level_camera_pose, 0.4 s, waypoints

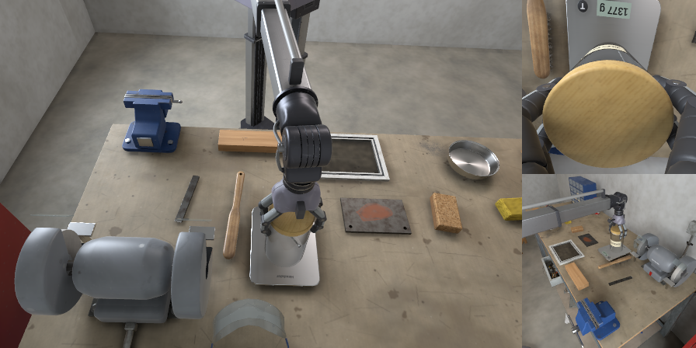R 88 641 371, 0 100 0, 99 0 10, 87, tips 19 -52 146, 18 51 147, -18 51 146, -18 -51 146. Camera 796, 3 78 62, 100 -4 0
R522660343500600500599500510087t500500500i500500500m500500500r500500500

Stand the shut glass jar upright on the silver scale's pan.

R522661342500600500599500510093t500496500i500504500m500504500r500496500
